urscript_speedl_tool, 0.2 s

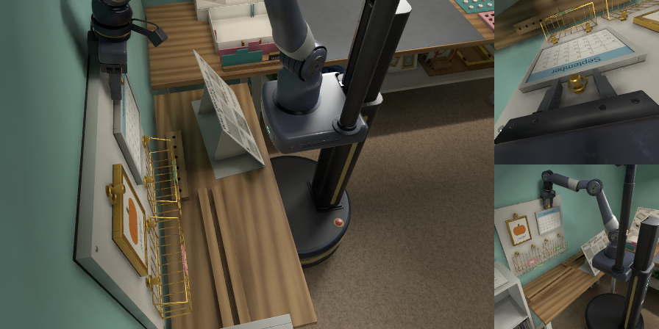R -276 530 587, -22 97 -5, 20 0 -98, 56. Base. Camera 1136, 0 81 58, 100 0 0

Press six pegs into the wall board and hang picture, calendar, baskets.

speedl(in_tool([0.072, -0.001, -0.014, -0.05, -0.03, 0.01]), a=5)
rq_move(125)
set_base([0.000, 0.000, 0.00])
